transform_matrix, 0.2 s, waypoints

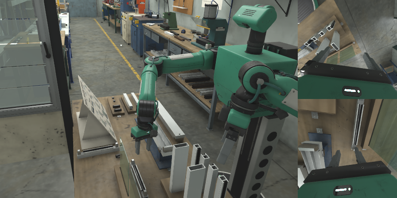R 628 92 914, 6 1 -100, 96 27 6, 46. L 509 471 1185, 23 0 -97, 63 76 15, 110. Base. Camera 863 888 1577, -28 -85 -44, -95 30 2
right matrix: -0.275 0.959 0.063 0.628 0.962 0.275 0.011 0.092 -0.007 0.064 -0.998 0.914; gripper: 0.046
left matrix: -0.737 0.634 0.234 0.509 0.652 0.758 0.000 0.471 -0.177 0.153 -0.972 1.185; gripper: 0.110
base: 0.000 0.000 0.000

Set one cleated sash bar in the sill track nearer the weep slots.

right matrix: -0.130 0.989 0.073 0.649 0.992 0.129 0.008 0.132 -0.002 0.073 -0.997 0.892
left matrix: -0.737 0.634 0.234 0.509 0.652 0.758 0.000 0.471 -0.177 0.152 -0.972 1.186
